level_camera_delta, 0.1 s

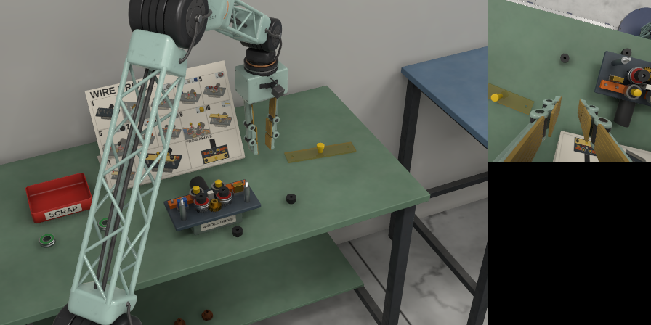R 8 1153 1577, -1 100 -2, -89 -2 -46, 38. Base. Camera 1298, -2 61 79, 100 4 0

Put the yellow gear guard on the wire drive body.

R545506534502507498500 B500500500
